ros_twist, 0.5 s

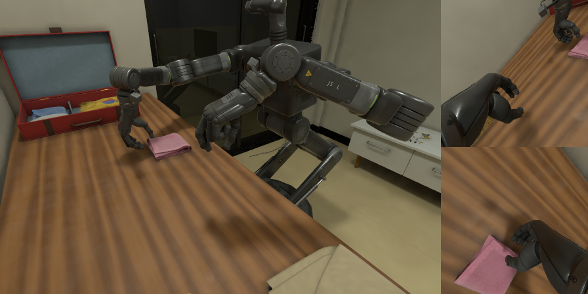R 619 -31 59, -57 0 -83, 83 0 -57, 36, tips 15 21 124, 21 72 125, 4 72 126, -13 73 122, -27 75 109. L 535 326 192, 10 -4 -99, -93 35 -10, 30, tips 15 -24 125, 24 -69 125, 6 -69 125, -10 -40 66, -21 -39 59. Base. Camera 788 746 471, -46 -73 -51, -85 53 0

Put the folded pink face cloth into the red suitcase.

right_twist: {linear: {x: 0.022, y: 0.000, z: 0.031}, angular: {x: 0.00, y: -0.05, z: 0.00}}
right_gripper: {position: 0.036}
right_thumb: {thumb_x: 0.000, thumb_y: 0.000, thumb_z: 0.000}
right_index: {index_x: 0.000, index_y: 0.000, index_z: 0.000}
right_middle: {middle_x: 0.000, middle_y: 0.000, middle_z: 0.000}
right_ring: {ring_x: 0.000, ring_y: 0.000, ring_z: 0.000}
right_little: {little_x: 0.000, little_y: 0.000, little_z: 0.000}
left_twist: {linear: {x: 0.000, y: 0.000, z: 0.000}, angular: {x: 0.00, y: 0.00, z: 0.00}}
left_gripper: {position: 0.030}
left_thumb: {thumb_x: 0.000, thumb_y: 0.000, thumb_z: 0.000}
left_index: {index_x: 0.000, index_y: 0.000, index_z: 0.000}
left_middle: {middle_x: 0.000, middle_y: 0.000, middle_z: 0.000}
left_ring: {ring_x: 0.000, ring_y: 0.000, ring_z: 0.000}
left_little: {little_x: 0.000, little_y: 0.000, little_z: 0.000}
cmd_vel: {linear: {x: 0.000, y: 0.000}, angular: {z: 0.000}}
